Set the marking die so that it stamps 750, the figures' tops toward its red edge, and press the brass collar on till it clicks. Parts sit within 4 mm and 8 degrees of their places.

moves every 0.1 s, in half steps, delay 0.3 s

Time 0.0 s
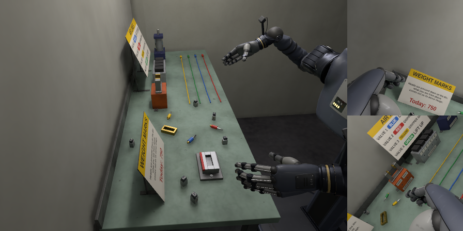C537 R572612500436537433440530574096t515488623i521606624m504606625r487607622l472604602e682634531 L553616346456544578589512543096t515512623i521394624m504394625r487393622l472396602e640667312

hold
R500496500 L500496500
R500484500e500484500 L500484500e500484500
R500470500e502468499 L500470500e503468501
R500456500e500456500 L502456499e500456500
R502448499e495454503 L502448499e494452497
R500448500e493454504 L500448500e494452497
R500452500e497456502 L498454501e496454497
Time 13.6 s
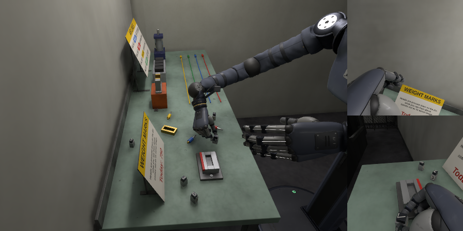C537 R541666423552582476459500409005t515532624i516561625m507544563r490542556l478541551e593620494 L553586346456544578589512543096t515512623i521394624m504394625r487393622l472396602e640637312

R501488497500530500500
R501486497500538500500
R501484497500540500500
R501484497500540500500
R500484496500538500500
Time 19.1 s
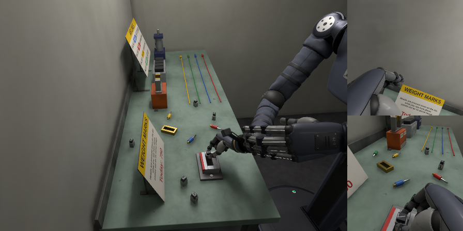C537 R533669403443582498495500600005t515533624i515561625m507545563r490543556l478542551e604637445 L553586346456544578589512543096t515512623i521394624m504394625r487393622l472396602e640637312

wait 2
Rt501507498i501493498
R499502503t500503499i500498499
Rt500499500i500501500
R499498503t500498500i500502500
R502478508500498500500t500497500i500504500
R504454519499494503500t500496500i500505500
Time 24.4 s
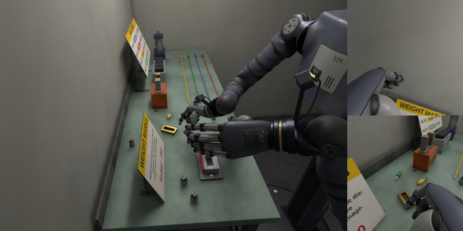C537 R508654425444580479465500594028t515517624i515577625m507544574r490540566l479539560e577638483 L525586346455544578589512544096t515512623i521394624m504394625r487393622l472396602e609637314

B500500559
B500500549
R500498504 L497500504 B500500537
B500500524
hold
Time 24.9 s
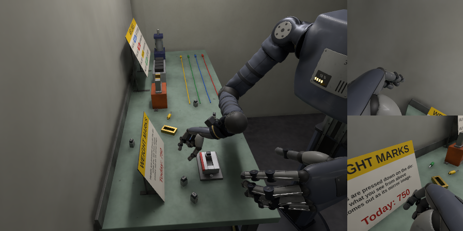C537 R509655389451580466443500582028t515517624i515577625m507544574r490540566l479539560e561638462 L545586317437544564575512565096t515512623i521394624m504394625r487393622l472396602e636637307

R497502504500502500500 L497498504
hold
hold
hold
hold
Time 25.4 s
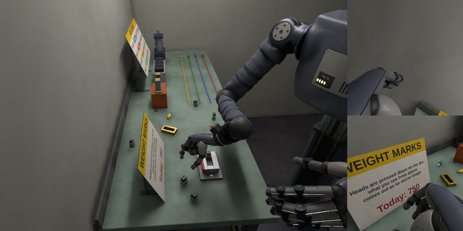C537 R510655382453580464439500579028t515517624i515577625m507544574r490540566l479539560e558638455 L550586311433544560571512569096t515512623i521394624m504394625r487393622l472396602e644637307

R494490510503490496500
R486480520504480495500
R478472531508470493500
R476470534508466491500
R474466535508464491500
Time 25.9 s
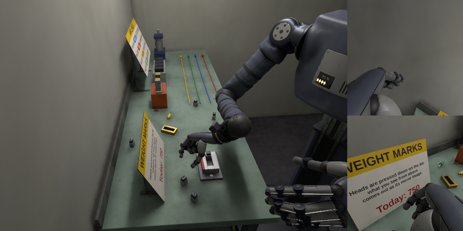C537 R509653383455581463436500576028t515517624i515577625m507544574r490540566l479539560e557638457 L550586311433544560571512569096t515512623i521394624m504394625r487393622l472396602e644637307

R474466535509462492500e471454567
R474466535512462493500e473450566
R473466534512464493500e479450560
R475466533510464494500
R476468534511464496500
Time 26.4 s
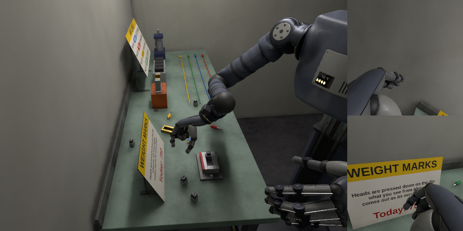C537 R503645392475587459415500552028t515517624i515577625m507544574r490540566l479539560e551629473 L550586311433544560571512569096t515512623i521394624m504394625r487393622l472396602e643637307

R474468535512462498500
R471468535514462497500
R470468536514464497500
R470468536512464498500
R468470537512464500500
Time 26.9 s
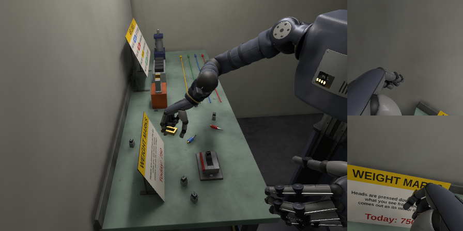C537 R497637401492593463402499520028t515517624i515577625m507544574r490540566l479539560e547616488 L550586311433544560571512569096t515512623i521394624m504394625r487393622l472396602e644637307

R465470540513464502500
R464470541513462502500
R461470540513462502500
R459474541514464504500
R457474545514464504500
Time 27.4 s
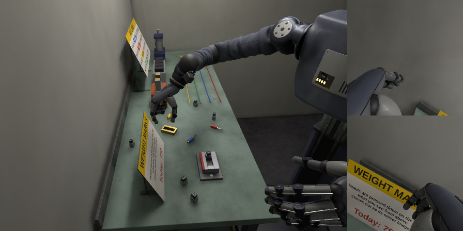C537 R489629412503597475401500487028t515517624i515577625m507544574r490540566l479539560e545603498 L550586311433544560571512569096t515512623i521394624m504394625r487393622l472396602e644637307

R453476547512462505500
R450480549511462508500
R450488546511464508500
R452498541511464508500
R455512534511462508500
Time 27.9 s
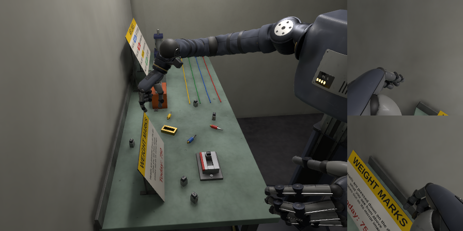C537 R477622424506599488411500454028t515517624i515577625m507544574r490540566l479539560e545595502 L550586311433544560571512569096t515512623i521394624m504394625r487393622l472396602e644637307

R457524529510462510500
R461540524510464510500
R464552518509464511500
R466566510509464511500
R470578503507464512500
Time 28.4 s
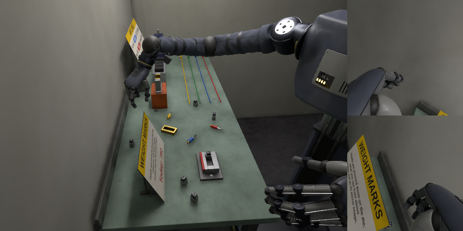C537 R465625434501600499432500427028t515517624i515577625m507544574r490540566l479539560e542594499 L550586311433544560571512569096t515512623i521394624m504394625r487393622l472396602e644637307

R476586498507466512500
R477590497507468512500
R478590494504468511500
R480588493504468511500
R483576494503472510500
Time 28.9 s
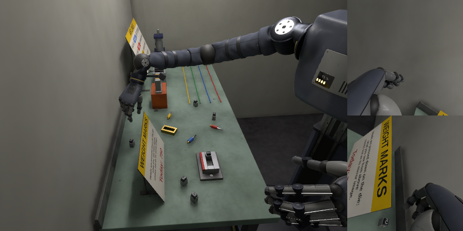C537 R456644436491600504459500409028t515517624i515577625m507544574r490540566l479539560e539601491 L550586311433544560571512569096t515512623i521394624m504394625r487393622l472396602e644637307

R486560496503478510500
R492532498
hold
hold
hold
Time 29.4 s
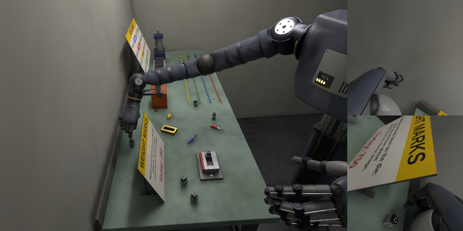C537 R451664434482598504482500402028t515517624i515577625m507544574r490540566l479539560e537607479 L550586311433544560571512569096t515512623i521394624m504394625r487393622l472396602e644637307

hold
hold
R499500498
R501500497
hold
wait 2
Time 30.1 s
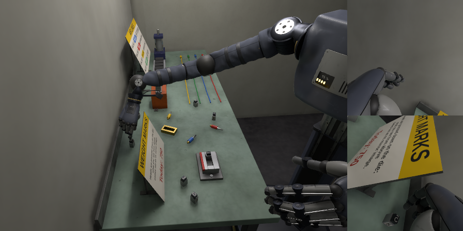C537 R451665434481598504482501402028t515517624i515577625m507544574r490540566l479539560e536608478 L550586311433544560571512569096t515512623i521394624m504394625r487393622l472396602e644637307

R493516492t500502500i500499500
R488532486t500506499i500495499m500500499r500501499l500501499
R489538485500502500500t500501500i500499500m499500500r500501500
R491536492t500505500i500495500m500500499r500500499l500500499
R495534496t500500501i500499501m500500501r500500501l500500501
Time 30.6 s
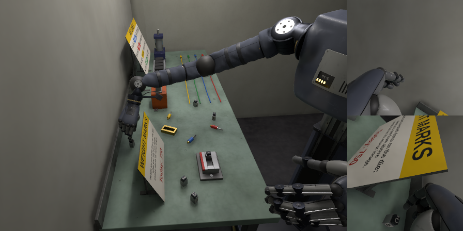C537 R450667433482598504482500402027t515518624i515576625m507544574r490540566l479539560e536608476 L550586312433544560571513569096t515512623i521394624m504394625r487393622l472396602e644637307

R497528499t500503500i500498500r500499500l500499500
R498516501t500499500i500501500r500500501
hold
hold
R500500500
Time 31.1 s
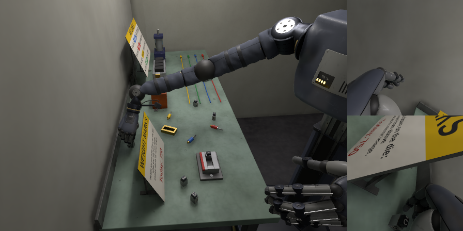C537 R449676432482598504481501402021t515522624i515572625m506544574r490540566l479539559e534609467 L550586311433544560571512569096t515512623i521394624m504394625r487393622l472396602e644637307

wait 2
Rt500504500i500497500
Rt500512500i500489500
Rt500512500i500489500
Rt500511500i500489500
Rt500503499i500497499m500500499r500500499
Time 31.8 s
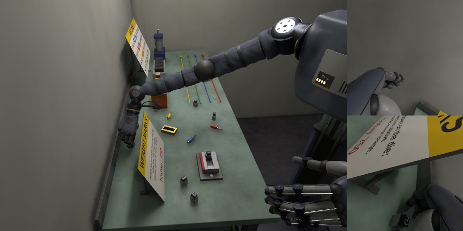C537 R449676431481598504481501402020t515523624i516572625m506544574r490540566l479539559e534609466 L550586311433544560571512569096t515512623i521394624m504394625r487393622l472396602e644637307

Rt501506498i501494498m500500498r500500498l500501499
Rt501510496i502490496m500500497r500500497l501501497
Rm500500497r500500497
Rt501511497i501489497m500500497r500500497l501501497
Rm500500497r500500497
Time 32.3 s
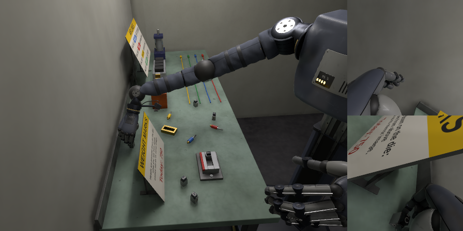C537 R449676432481598504481501402008t515531624i515564625m507544573r490540565l478539559e534609466 L550586311433544560571512569096t515512623i521394624m504394625r487393622l472396602e644637307

R500496500m500500497r500500497l500500498
R500482500m500500497r500500497l500500498
R500460500500502500500
R503432501500512500500m500500497r500501497l500501498e510490559
R504406503498520501500e512480574
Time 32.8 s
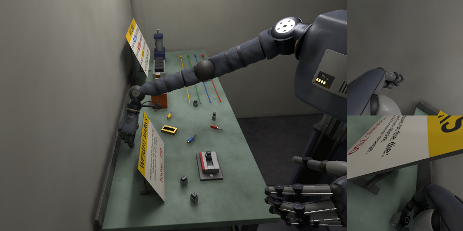C537 R449676431481598504481501402008t515531624i515563625m507544568r490540560l479540554e534609466 L550586311433544560571512569096t515512623i521394624m504394625r487393622l472396602e644637307

R508392502498526501500m500500497l500501498
R507388501500530500500r499501499
R508386498499532498500
R509394495499530498500m500501499r499501499
R507434496500518500500
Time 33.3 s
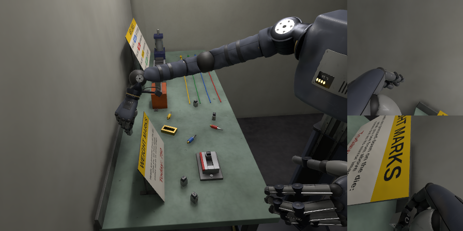C537 R449654432482598507466500406008t515531624i515563625m507544564r490541557l478541552e536605481 L550586312433544560571512569096t515512623i521394624m504394625r487393622l472396602e644637307

R503476498
Rr500502499
R498500501499500498500
hold
hold
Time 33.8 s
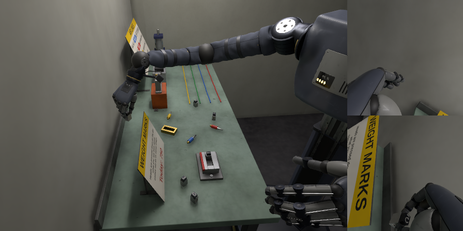C537 R451636431483598510450500413008t515531624i515563625m507545563r490542556l478541551e537599488 L550586311433544560571512569096t515512623i521394624m504394625r487393622l472396602e644637307

hold
hold
R513458490500516500500
R528418480500532500500
R541406470501538502500
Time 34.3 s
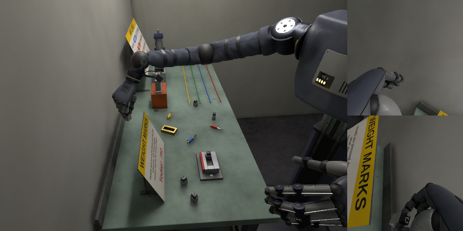C537 R451636431484598509450500413008t515531624i515563625m507545563r490543556l478541551e536599487 L550586311433544560571512569096t515512623i521394624m504394625r487393622l472396602e644637307

R548422464500540500500
R555438455500540500500
R559450450500540500500
R567464444500540500500
R577476441499538498500
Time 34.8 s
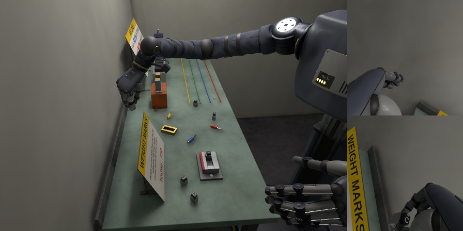C537 R460618425487598514427500431008t515531624i515563625m507545563r490543556l478541551e536594490 L550586311433544560571513569096t515512623i521394624m504394625r487393622l472396602e644637307

R586494440499536498500
R592514443502534499500
R593536452502530499500e494524460
R590552461501526497500e500530468
R588564469501520497500
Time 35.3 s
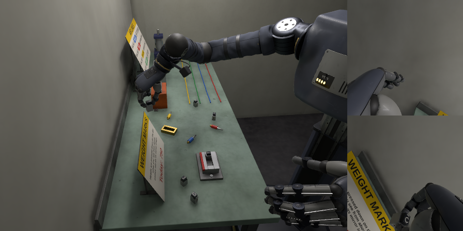C537 R480612410492598517408499460008t515531624i515563625m507545563r490543556l478541551e533595482 L550586311433544560571512569096t515512623i521394624m504394625r487393622l472396602e644637307

R585572475501516497500t500511497i502489497
R580576480501512497500
R579578481500510500500
R579578481500510500500
R577578482501512497500
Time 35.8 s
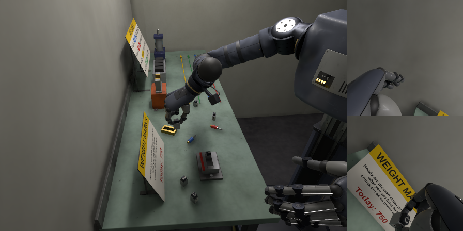C537 R503627401496598519402500480008t515531624i515563625m507545563r490543556l478541551e534605474 L550586311433544560571512569096t515512623i521394624m504394625r487393622l472396602e644636307

R577578482501512497500e525548475
R574578484502510499500e524542477
R563574490500508500500e524538486
R547568499500508500500e525534495
R525556507500508500500
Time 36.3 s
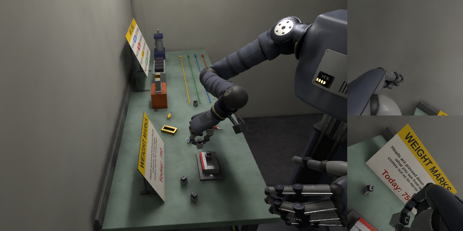C537 R524648396498598519401500490008t515531624i516563625m507545563r490543556l478541551e540618469 L550586311433544560571512569096t515512623i521394624m504394625r487393622l472396602e644636307

R507540512
R499520510
R500506504
hold
hold
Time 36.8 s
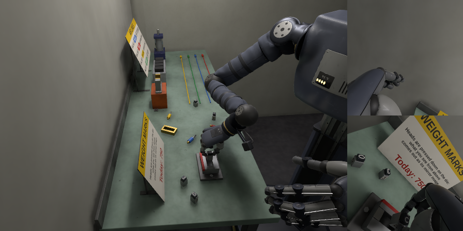C537 R532663397499598519400500496008t515531624i516563625m507545563r490543556l478541551e546626468 L550586311433544560571512569096t515512623i521394624m504394625r487393622l472396602e643637307

hold
R500502500500506500500
R501508502499508503500
R501510502499506503500
R501510502
R500512500
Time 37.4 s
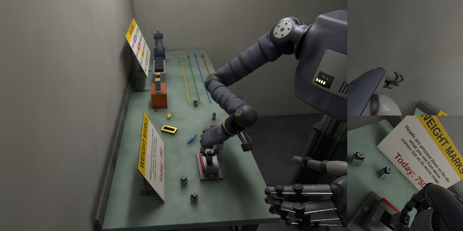C537 R532664397500598519400500498008t515531624i516563625m507545563r490543556l478541551e546626468 L550586311433544560571512569096t515512623i521394624m504394625r487393622l472396602e644637307

R500514500
R500514500
R501512502
R500510504
R498508505
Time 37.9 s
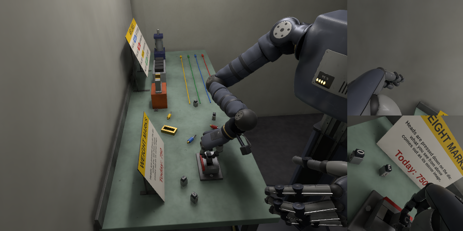C537 R532668398499598519400499500008t514531624i516563625m507545563r490543556l478541551e548627469 L550586311433544560571512569096t515512623i521394624m504394625r487393622l472396602e644637307

hold
hold
hold
Rt502508498i501492498
R501498502t500503499i500497499
Rt500499500i500501500
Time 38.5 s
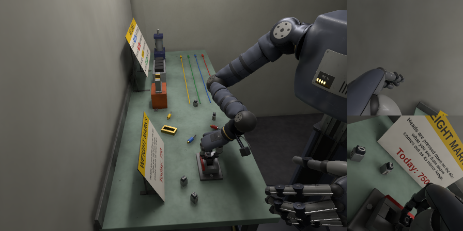C537 R532670398499598519400499500008t514531624i516563625m507545563r490543556l478541551e548628470 L550586311433544560571512569096t515512623i521394624m504394625r487393622l472396602e644637307

R500496500t500498500i500502500
R500484500t500497500i500503500
R497472495497504499500t500496500i500504500
R492472477490514499500t500488500i500511500m500499505r500498504l500500503
R485482460482526501500t500490500m500498507r500499503l500499503e499508462
R484492452479532503500m500498508r500498507l501498506
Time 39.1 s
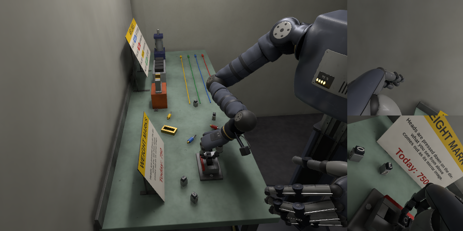C537 R532668398499598519400499500012t515528624i516565625m507545563r490543556l478541551e548628469 L550586311433544560571512569096t515512623i521394624m504394625r487393622l472396602e644637307

R483498450479532503500m499500506r500499504
R484502452480532505500r500500504l500500503
R482502453479532507500m500501502r500500502l500500502
R484504452479532507500r500500502l500500502
R484504452480532509500m500500501
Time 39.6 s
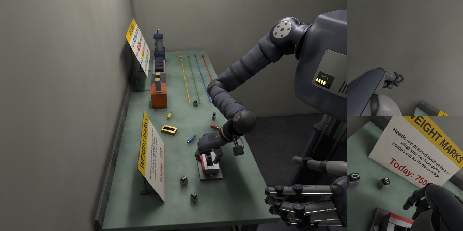C537 R529664388501600504402500522027t515517624i516576625m507543572r490541562l479539557e549630460 L550586311433544560571512569096t515512623i521394624m504394625r487393622l472396602e644637307

R484502452481532511500r500500501
R484502452481532511500r500499501
R486502451482532513500e513504446
R487502452483532514500r500499501
R487502457486528512500
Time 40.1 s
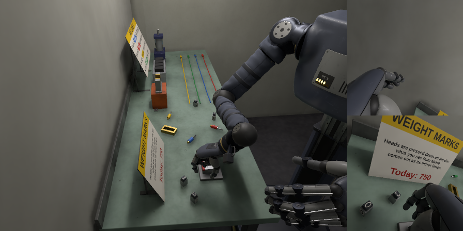C537 R524665375492599487413500550028t515517624i516576625m506544574r490541565l478539559e553635447 L550586311433544560571512569096t515512623i521394624m504394625r487393622l472396602e644637307

R490502466489522509500
R495500480492512507500
hold
hold
hold
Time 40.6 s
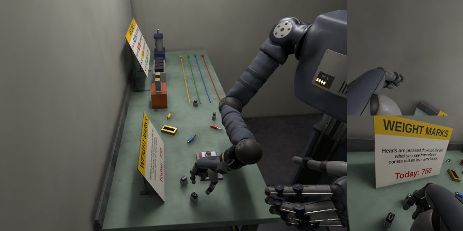C537 R520665362477595477429500571028t515517624i516576625m506544574r490540566l478539559e557635434 L550586311433544560571512569096t515512623i521394624m504394625r487393622l472396602e644637307

hold
hold
R489516501t501502500i500498500
R478530501t501507499i500494499m500500499r500500499l501500499
R476536502t500502500i499499500m500500501r500501500l501500500
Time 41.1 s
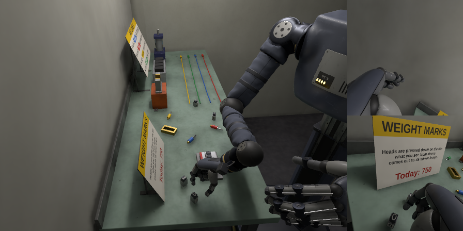C537 R519665361475594476431500572028t515517624i516576625m506544574r490540566l478539559e558635433 L550586311433544560571512569096t515512623i521394624m504394625r487393622l472396602e644637307

R484534500t500505500i500495500m500500499r500500499
R492534498t500500501i500499500m500500501r500500501
R495528496t500505499i500494499m500500499r500500499l500500499
R498516497t500498500i500502500m500500501r500500501l500500501
hold
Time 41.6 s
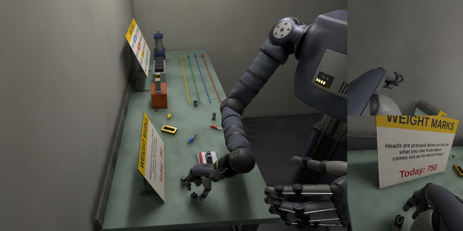C537 R515673361475594476431500572021t515522624i515572625m506543574r490540565l479539559e558636433 L550586311433544560571512569096t515512623i521394624m504394625r487393622l472396602e644637307

R500500500
hold
Rt500504500i500497500
Rt500512500i500489500
hold
Rt500511500i500489500
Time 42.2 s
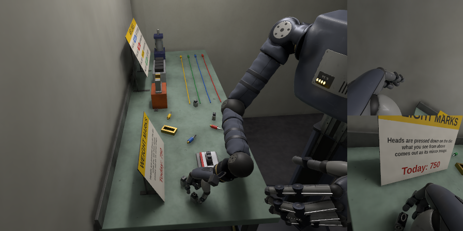C537 R515676361475594476431500572023t515521624i516573625m506543574r490540566l479539560e559637433 L550586311433544560571512569096t515512623i521394624m504394625r487393622l472396602e644637307

Rt500500499i500499499m500500499r500500499l500500499
Rt501504498i501495498m500500497r500500497l500500498
Rt501508497i502491497l500500497
Ri501492497m500500497r500500497
Rt501510498i501491498m500500497r500500497l501501497
Rm500500497r500500497
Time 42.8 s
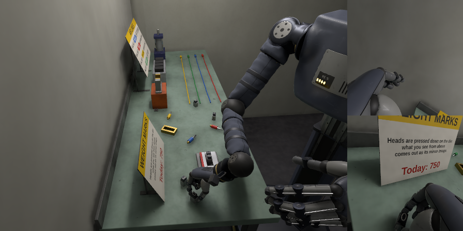C537 R515676361475594476431500572009t515529624i516564625m506544573r490540565l479539559e559637433 L550586311433544560571512569096t515512623i521394624m504394625r487393622l472396602e644637307

R500496500m500500497r500500497l501501498
R501484502500498500500t501510497i501490497m500500497r500500497l500500498
R504470507500496500500e485492513
R513464523500484500500m500500497r500501497l500500498
R521464541500470500500
